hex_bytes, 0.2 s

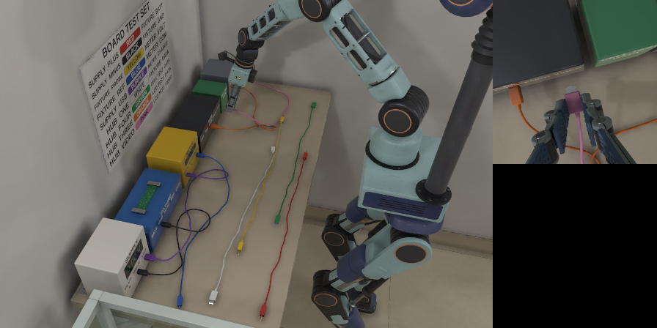R -53 992 1374, -24 97 6, 25 1 97, 20. Base. Camera 1074, 0 68 73, 100 0 0

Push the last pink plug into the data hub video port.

8598198DC800800800FFF800800800
